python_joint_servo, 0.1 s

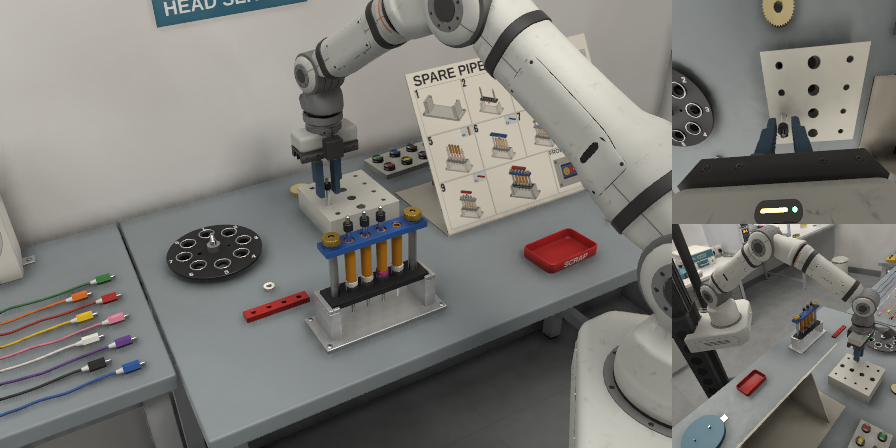R joints 35 52 70 1 58 11, 612 -381 83, 0 1 -100, -72 -70 -1, 21. Torso joints 484. Base. Camera 234 622 665, 29 -80 -52, -95 -31 -6
arm.servo_j([0.608, 0.907, 1.223, 0.011, 1.018, 0.185])
arm.gripper.move(0.021)
torso.move(0.484)
base.move(0.000, 0.000, 0.000)

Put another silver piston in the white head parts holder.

arm.servo_j([0.608, 0.891, 1.219, 0.011, 1.037, 0.185])
